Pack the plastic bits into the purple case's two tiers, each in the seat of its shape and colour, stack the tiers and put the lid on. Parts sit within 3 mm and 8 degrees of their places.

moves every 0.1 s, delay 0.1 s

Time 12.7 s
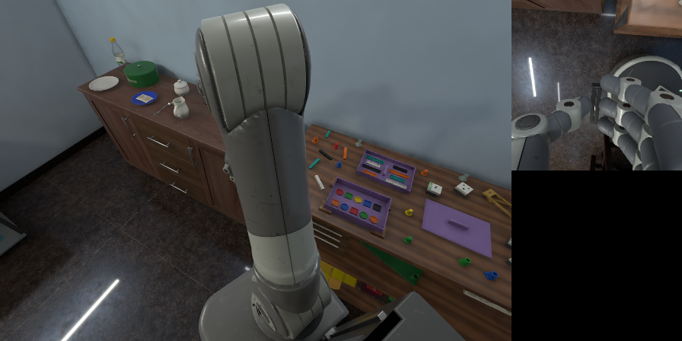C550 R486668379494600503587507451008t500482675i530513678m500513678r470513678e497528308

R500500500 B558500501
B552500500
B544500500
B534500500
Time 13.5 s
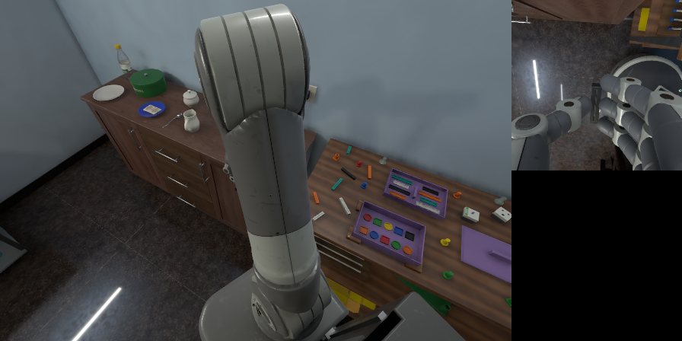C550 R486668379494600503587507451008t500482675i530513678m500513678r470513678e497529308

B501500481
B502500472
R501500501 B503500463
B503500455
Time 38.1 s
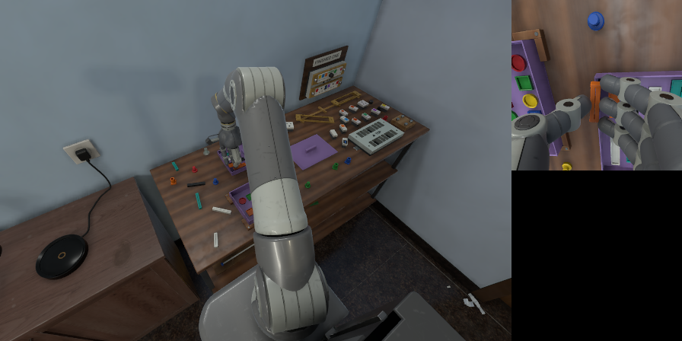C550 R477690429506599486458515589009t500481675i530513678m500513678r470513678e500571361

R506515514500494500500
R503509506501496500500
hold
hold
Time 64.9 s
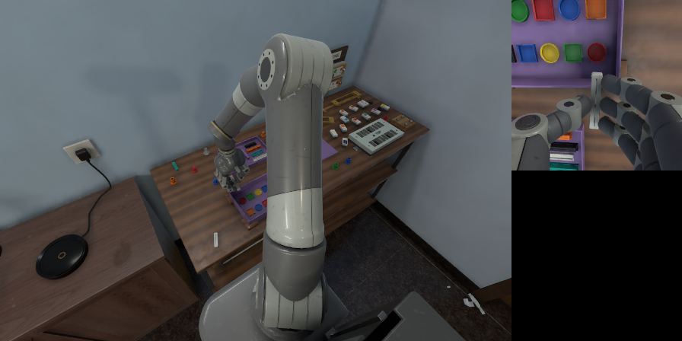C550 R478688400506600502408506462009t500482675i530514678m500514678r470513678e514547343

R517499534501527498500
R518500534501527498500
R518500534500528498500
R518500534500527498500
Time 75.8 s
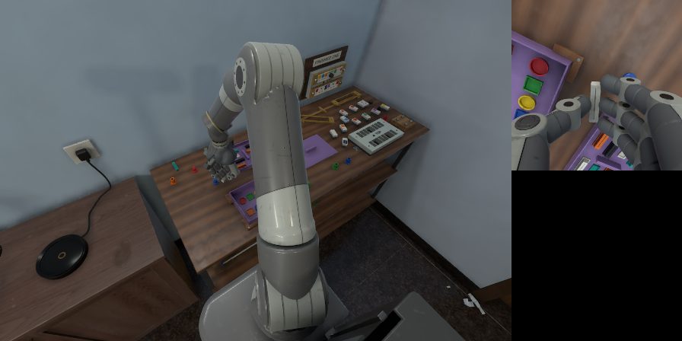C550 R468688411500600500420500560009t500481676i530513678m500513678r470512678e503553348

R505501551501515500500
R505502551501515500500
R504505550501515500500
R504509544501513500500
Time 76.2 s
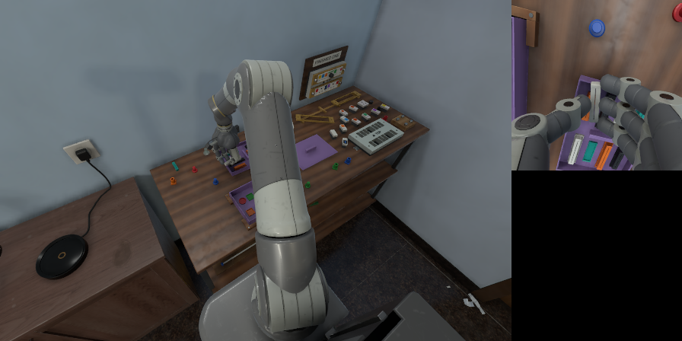C550 R470688433500600500436500577009t500481676i530513678m500513678r470512678e501567359

R504511537501511500500
R502513525501509500500
R501514514501507500500
R501509505
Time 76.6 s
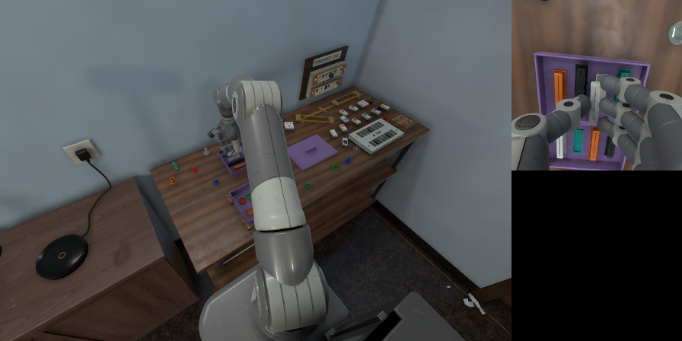C550 R472695447500600499450501587009t500481676i530513678m500513678r470512678e499579365

R500503501
hold
hold
R500505500503500502500
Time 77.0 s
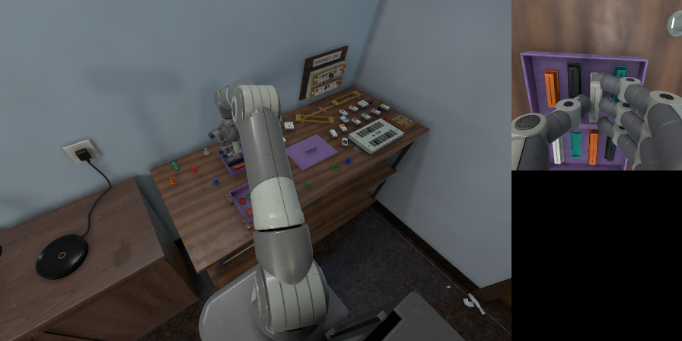C550 R472695448500600500450500587009t500481676i530513678m500513678r470512678e499579365

R500510499505499503500
R500512499505499503500
R499511500504500502500
R500510500
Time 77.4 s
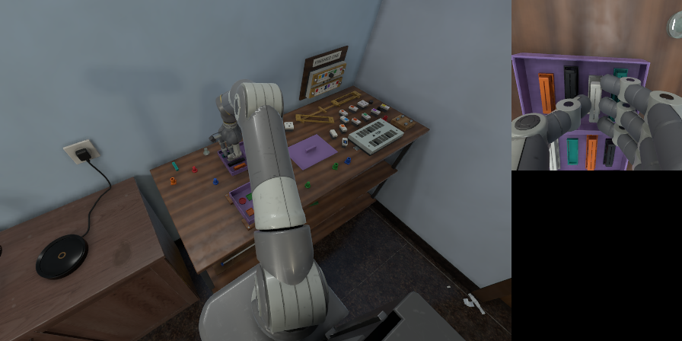C550 R471700448497600506450493586009t500481676i530513678m500513678r470512678e501578365

R500507499
R500504500
Rt500506498i500496499r500497499
Rt500502499i500499499m500499499r500499499
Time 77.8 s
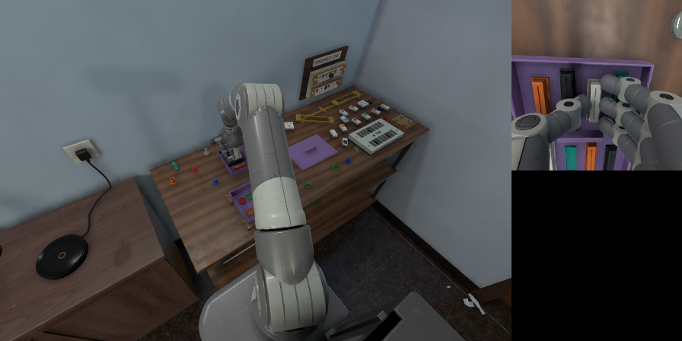C550 R471702448496600507450492586008t500481676i530513678m500513678r470513678e501579365

Rt500499500i500501500m500501500r500501500
R501500499t500498500i500502500m500502500r500502500
R501499499t500496500i500503500m500503500r500503500
R500496500i500503500
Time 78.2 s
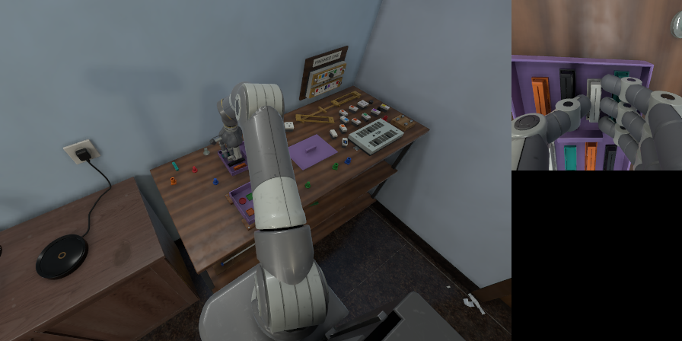C550 R471702448496600507450492586011t500481675i530515678m500515678r470515678e501578365

R500493500m500502500
Ri500503500m500503500r500503500
Rt500501500i500503500m500503500r500503500
hold
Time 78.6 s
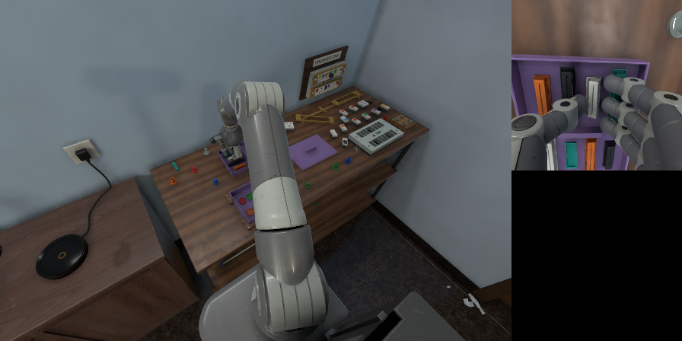C550 R471700448496600507450492586017t500477676i530518678m500518678r470517678e501577365

hold
R500498500r500501500
R500497500
R500496500499500500500
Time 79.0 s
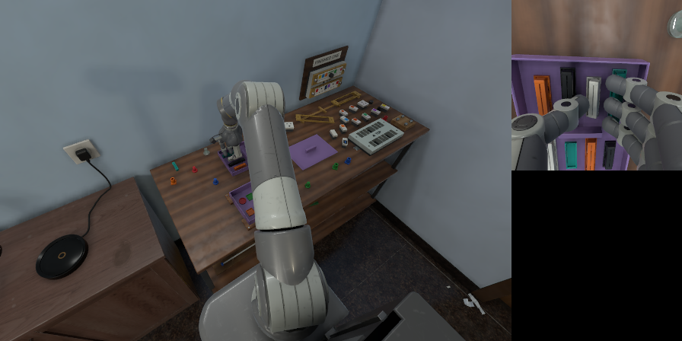C550 R471700448496600507450492586018t500479675i530519678m500519678r470519678e501577364

R500496499498500499500t500503500i500496500m500496500r500496500
R500496499497500498500t500504500i500495500m500495500r500495500
Rm500495500
R500501501499500499500t500504500i500495500m500495500r500495500
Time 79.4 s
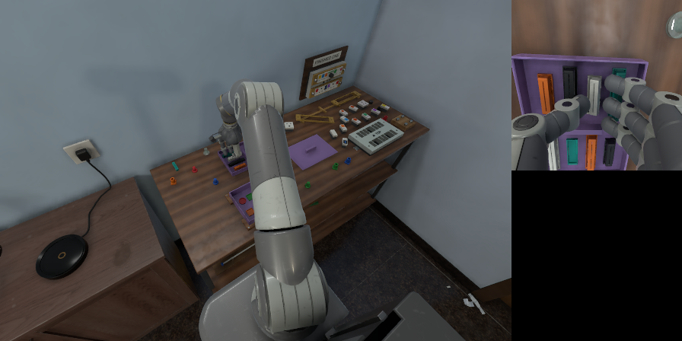C550 R471698448498600504450495586012t500481675i530516678m500516678r470516678e500578365

R501504500t500504500i500495500m500495500r500495500
R501505499t500504500i500495500m500495500r500495500
R500504499t500504501i500495500m500495500r500495500
R501503499t500504501i500495500m500495500r500495500
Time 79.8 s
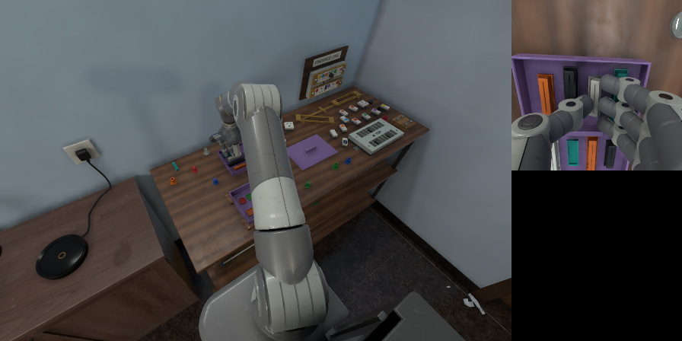C550 R472700447499600504450496586002t500485675i530511678m500511678r470511678e500579365

R501503499t500504500
R501503499t500501500i500499500m500499500r500499500
R501502498t500508496i500496498m500495498r500496498
Rt500516492i500492496m500491496r500492496
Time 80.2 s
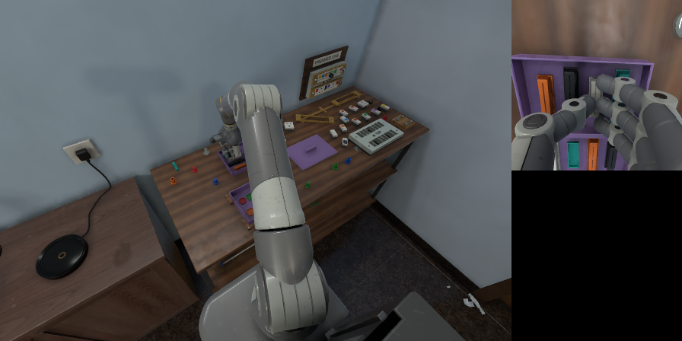C550 R472700447498600504450496586000t500487676i530507678m500508679r470507678e500579365

Rt500523488i500488494m500486494r500488494
R500498499
R500494499i500490496
R500494500
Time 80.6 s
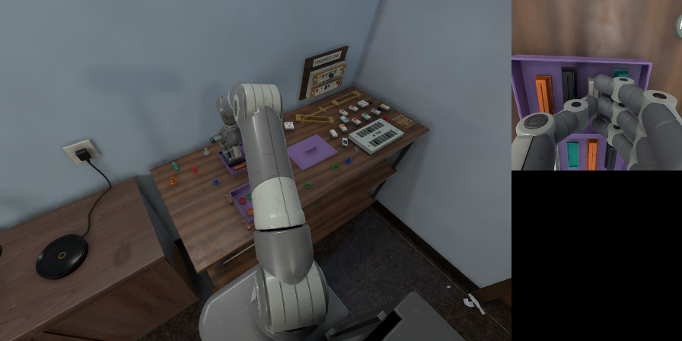C550 R472700447499600504450496586000t500490675i530505677m500508678r470505677e500578365

Rr500490496
hold
hold
R500493500
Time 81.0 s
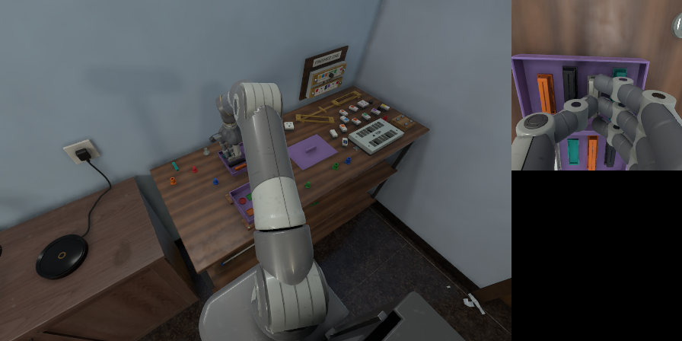C550 R472699447499600504450496586000t500490675i530505677m500508678r470505677e500578365

R500486500
R500478499499500500500
R499473497
R498466493499500499500e504481490
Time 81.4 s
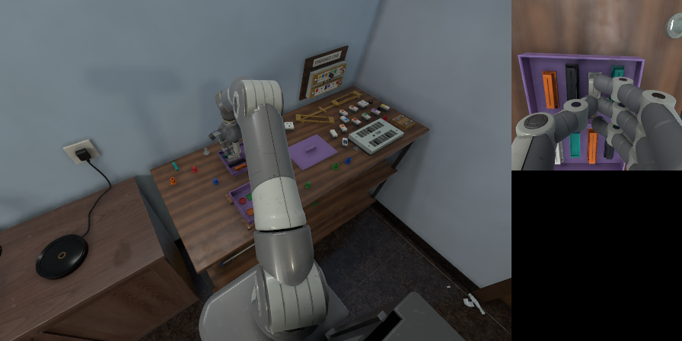C550 R472692447499600503450497586000t500490675i530505677m500508678r470505677e500573362

R497465486498500499500e503477487
R495475477
R492489471498500499500
R493500474
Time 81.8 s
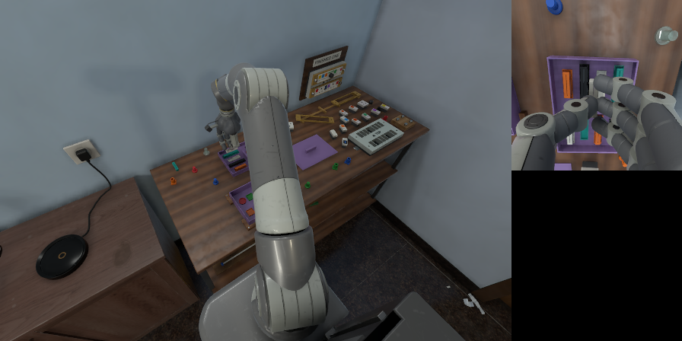C550 R470680439499600501450498587000t500490675i530505677m500508678r470505677e500563356

R496504482
R499504491
hold
hold
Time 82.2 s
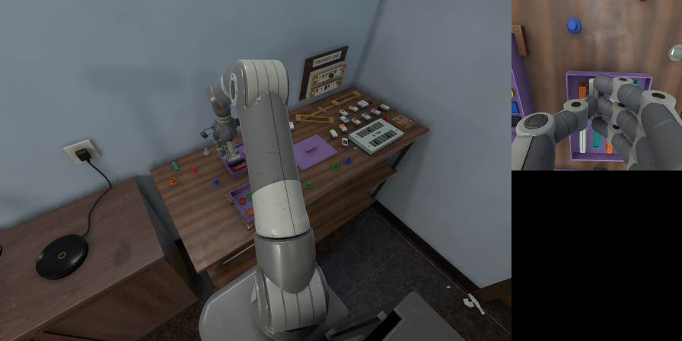C550 R468681432500600501450500587000t500490675i530505677m500508678r470505677e500560354

Rt500516492i500494497m500487495r500494497
Rt500506499i500506502m500500501r500506502
Rt500477509i500552509m500530508r500552509
Rt500439508i500594498m500562505r500593497
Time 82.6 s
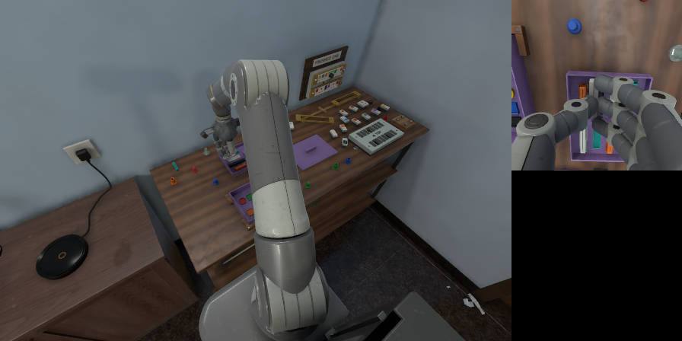C550 R468681432500600500450500587015t500484679i530529685m500521684r470529685e500560354

Rt500425502i500598486m500572499r500598486
Rt500440496i500577470m500548496r500577471
Rt500465493i500538478m500532492r500541476
Rt500481494i500517487m500515495
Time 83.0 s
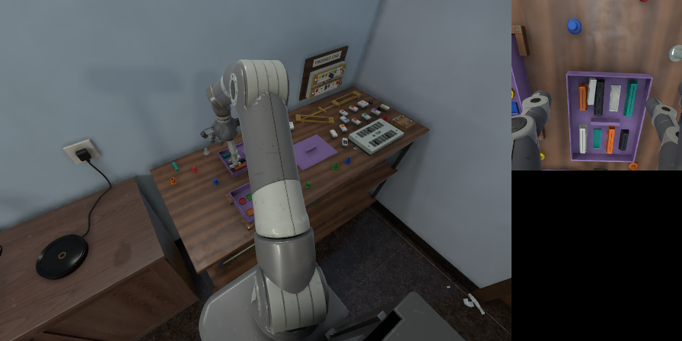C550 R468681432500600500450500587139t500419680i530617663m500581682r470618663e500560354

Rt500488496i500507494r500507494
Rt500491497i500503497
Rt500500498m500497499
R500498500500499500500t500511499m500489500
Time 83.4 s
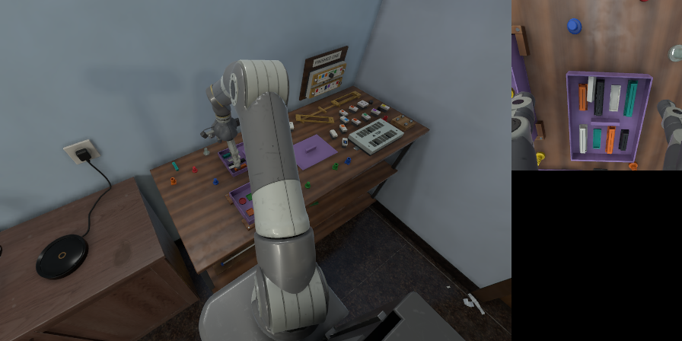C550 R468681432500600500450500587153t500408677i530621660m500589678r470625657e500560354

R499497500500497500500t500511499m500489500
R498495499500495500500t500509499m500489500
R496495499500494500500t500508499m500489499
R494495499500493500500t500507500m500489500
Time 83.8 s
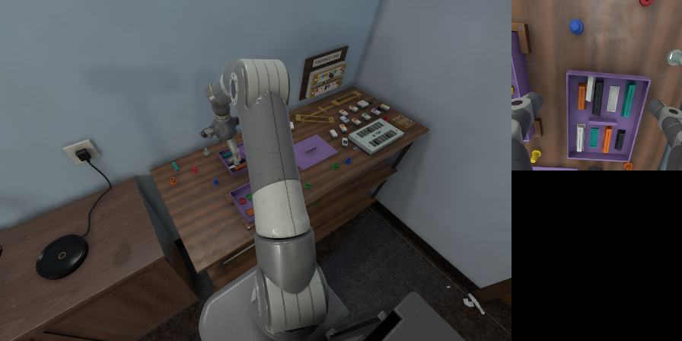C550 R467679432500600500444500583130t500421676i530621660m500574678r470625657e500560353

R492495499500491501500t500507500m500489500
R489496499501490501500t500507500m500488500
R488497499501490500500t500507500m500489500
R488498499500490500500t500508500m500489500
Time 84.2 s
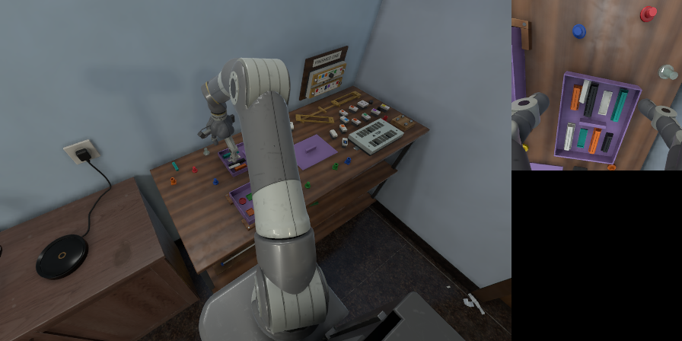C550 R463677432499600501433499574108t500429676i530621660m500560678r470625657e500559353

R488498499500490500500t500508500m500488500
R487499499501491501500t500509500m500488500
R486499499501491501500t500509500m500488500
R486500499500490500500t500509500m500488500
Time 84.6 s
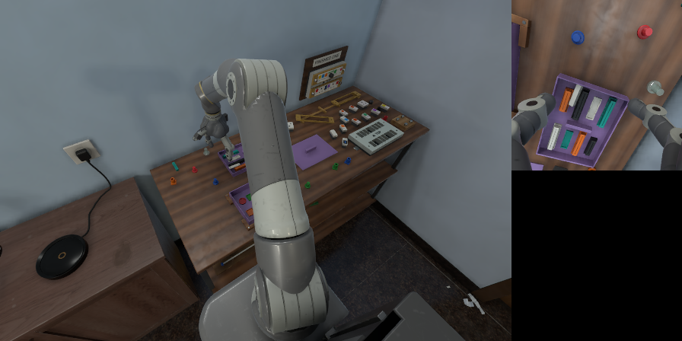C550 R457677431498600502423498563086t500438676i530621660m500547678r470625657e498560353

R486500499500490500500t500509500m500488500
R487500498500490501500t500509500m500488500
R486499498500491501500t500509500m500488500
R486500499500491501500t500511500m500487500
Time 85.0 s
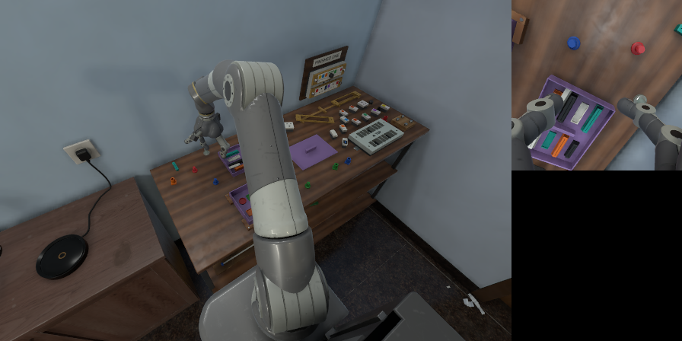C550 R451676431498600501414497551063t500448676i530621660m500533678r470625657e497561354

R485501499500491500500t500511500m500488500
R485500499501491500500t500512500m500494500
R484500499501491501500t500512499m500496499
R484501498500491501500t500513500m500498500
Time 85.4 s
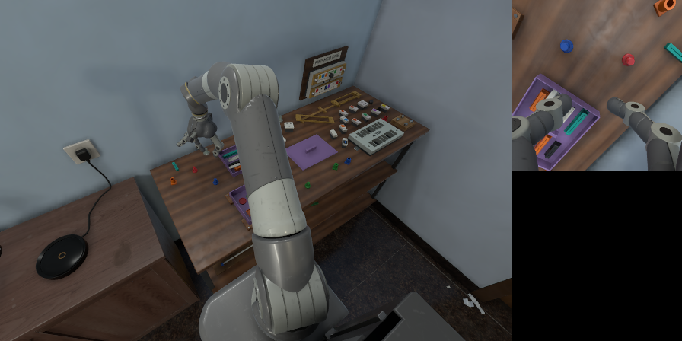C550 R444677430496600502407496536038t500462676i530621660m500523678r470625657e494563355

R484502498500492500500t500513500
R483504499500492500500t500513500
R483504498500492501500t500503499i500503497m500495499r500499501
R484506498500493501500t500508497i500500499m500485495r500496503
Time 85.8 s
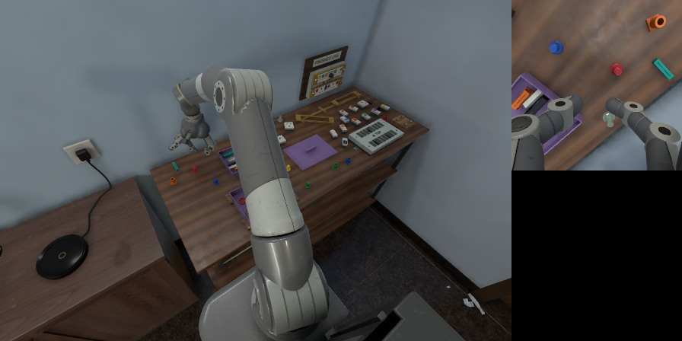C550 R437678430496600501403496526025t500473676i530621660m500521678r470625657e491566356

R485508499500494501500t500503499i500503497m500498499r500499500
R485510499500494500500t500503500i500503497m500504501r500501499
R486512499501494500500t500501501i500503497
R489514499501495501500i500503497
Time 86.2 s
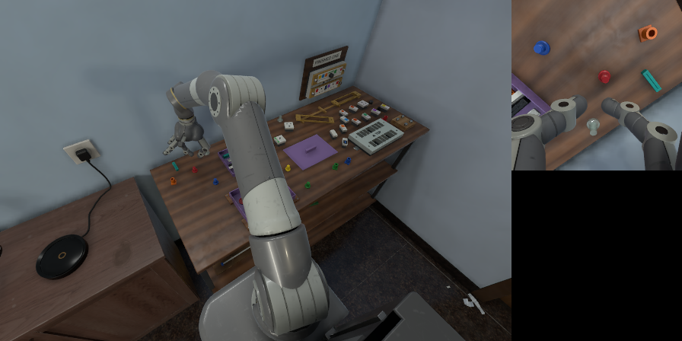C550 R430683429496600501401496517020t500476675i530618662m500519678r470624657e488571358

R491515500500495501500i500506494
R493516499500496500500m500501500
R494517499500497500500
R496516499
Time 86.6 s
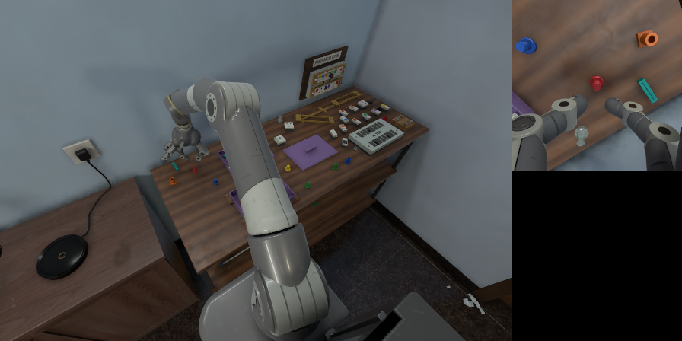C550 R427690429495600500401495511022t500476676i530619662m500521678r470625657e485576360

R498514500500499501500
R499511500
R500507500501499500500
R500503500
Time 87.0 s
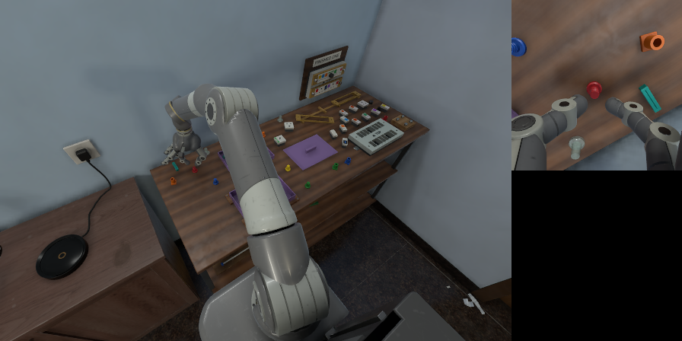C550 R426695429495600500401495509022t500476676i530619662m500521678r470625657e485578361

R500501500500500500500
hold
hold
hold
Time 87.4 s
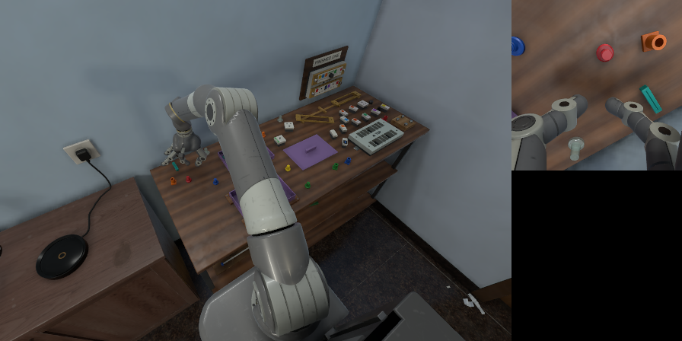C550 R426695429495600500401495509022t500476676i530619662m500521678r470625657e485579361

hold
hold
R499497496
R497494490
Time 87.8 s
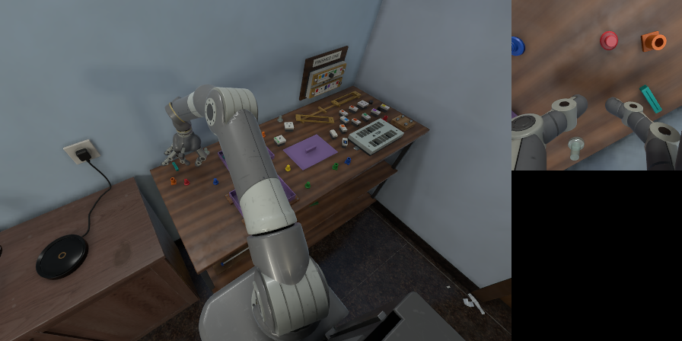C550 R426694428495600500401495509022t500476676i530619662m500521678r470625657e485578361

R494494482
R492497475
R491500470
R491501469e499487491
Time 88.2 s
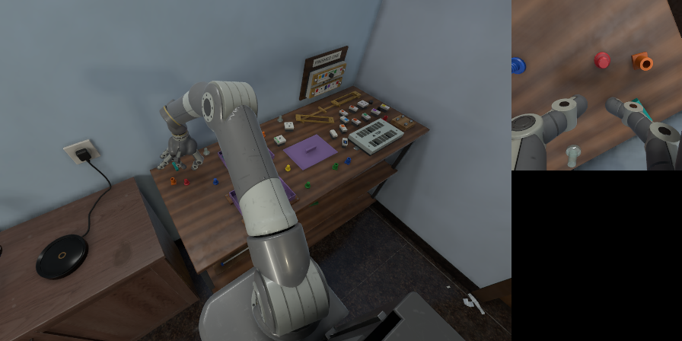C550 R423693418495600501401495509022t500476676i530619662m500521678r470625657e484571357

R492503475
R495505484
R497504492
hold
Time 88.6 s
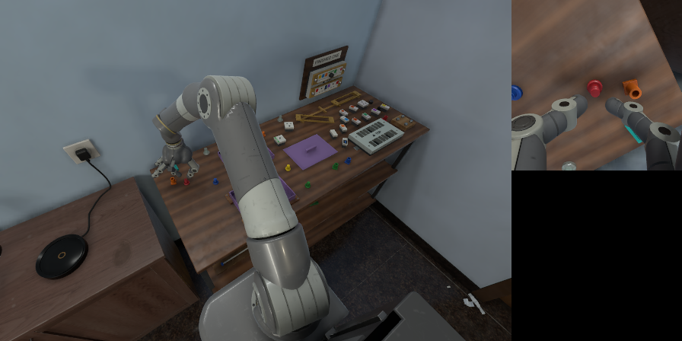C550 R420694410495600501401495509022t500476676i530619662m500521678r470625657e483568355

hold
hold
R500508500
R500515500
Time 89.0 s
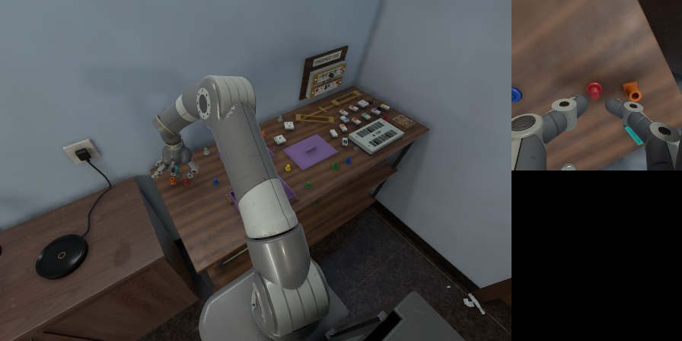C550 R420696410495600500401495509022t500476676i530619662m500521678r470625657e483569355

R500516501
R500513501
R501510500
R500506500t500504500m500496500
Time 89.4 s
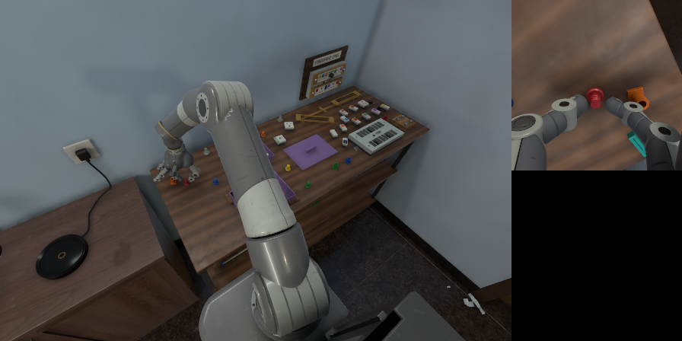C550 R420702411495600500401495509022t500476676i530619662m500521678r470625657e482573357

R500503500m500495500
R500502499t500504500
Rt500504500m500495500
Rt500504500m500495500
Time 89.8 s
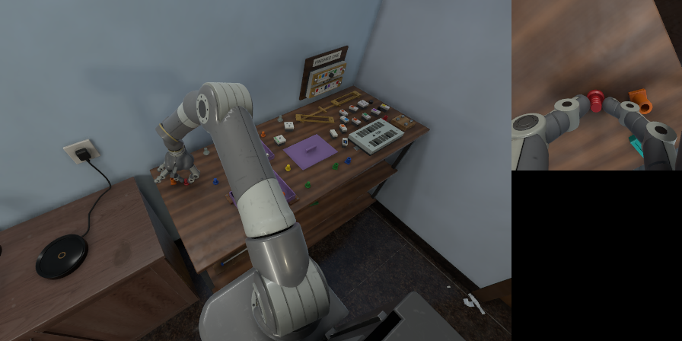C550 R420703410495600500401495509013t500480676i530619662m500516678r470625657e482573357

Rt500504500m500495500
Rt500501500m500499499
Rt500503498i500504496m500494497r500497502
Rt500507497i500501500m500488495r500493506
Rt500509496i500496503m500485494r500493506
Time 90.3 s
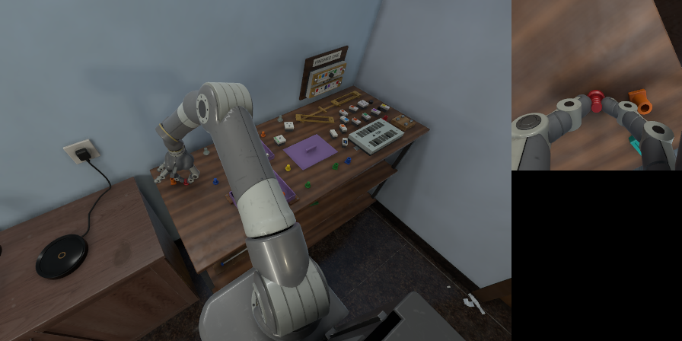C550 R420703410495600500401495509009t500482676i530619662m500514678r470623658e482573357

Ri500494505r500492506
R500499500i500492506r500492506
R500496500i500492505r500492506
R500491500i500493504r500492505
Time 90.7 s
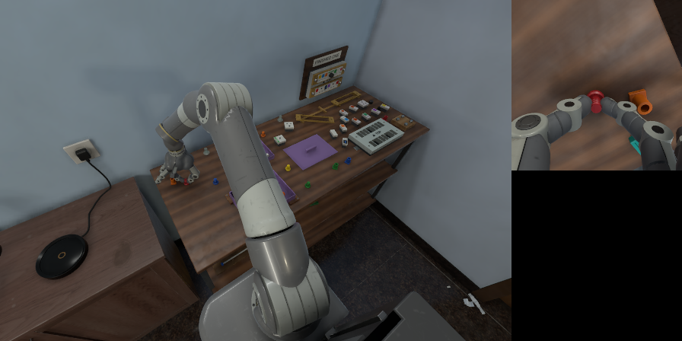C550 R420703410495600500401495509008t500482675i530612667m500513677r470614666e482573357

R503483499500501500500i500494504r500492505
R507476498500503500500i500492504r500492505
R519474493500505500500i500492504r500492505
R531476488500507500500i500496502r500492504
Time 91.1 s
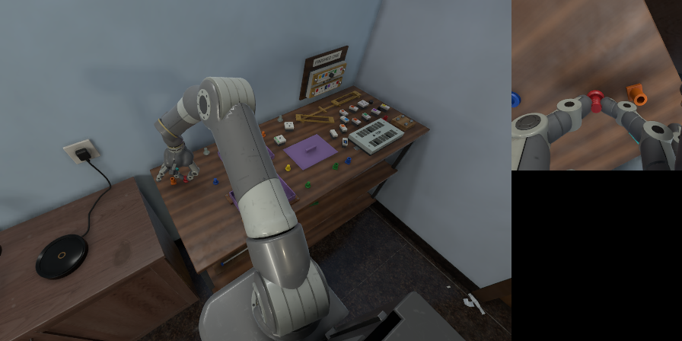C550 R423694410495600501401495512008t500482675i530603673m500513677r470605672e486565353

R542481484500507500500i500495502
R548487481499507499500i500495502
R551493480499508499500r500496502
R551496481499508499500
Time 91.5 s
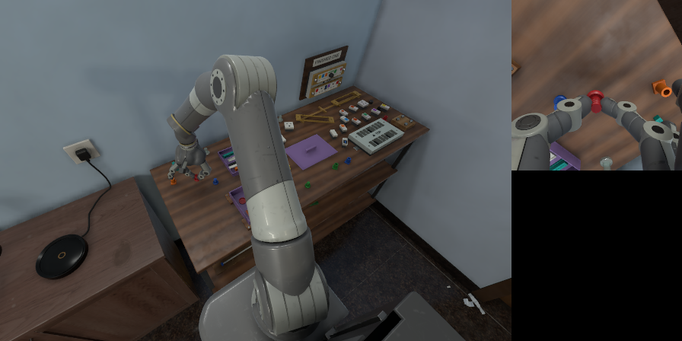C550 R441687402495600502403495523008t500482675i530597675m500513677r470597675e497551345

R551498481499508499500
R551500480499508500500
R551502480499508500500
R550504481499508499500
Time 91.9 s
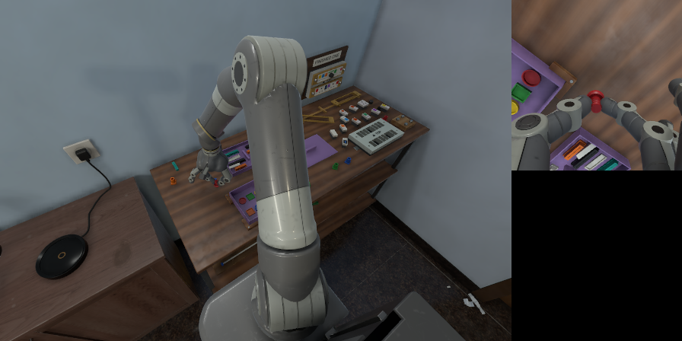C550 R464687393495600502406495535008t500482675i530595676m500513677r470594677e507543338

R544507483500507499500
R537510485500506499500
R525513490499504499500
R514514495499503500500
